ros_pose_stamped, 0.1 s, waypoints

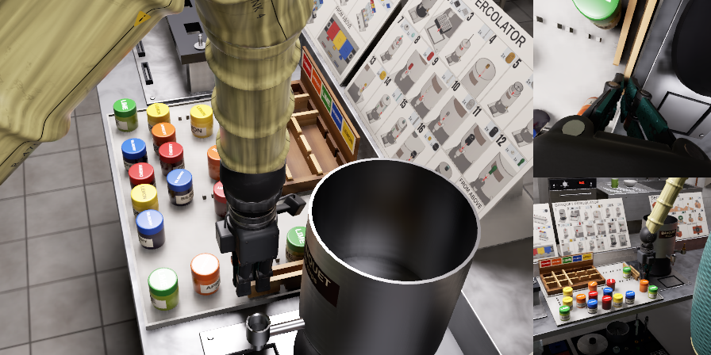R 591 -184 49, 0 0 -100, -35 -94 0, 7. Camera 232 -666 842, 45 56 -69, 80 -60 2
pose: {position: {x: 0.5906, y: -0.1842, z: 0.0494}, orientation: {x: -0.984, y: 0.177, z: 0.000, w: 0.002}}
gripper: {position: 0.0072}

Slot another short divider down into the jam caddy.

pose: {position: {x: 0.5981, y: -0.1745, z: 0.1121}, orientation: {x: -0.985, y: 0.172, z: -0.001, w: 0.002}}
gripper: {position: 0.0004}
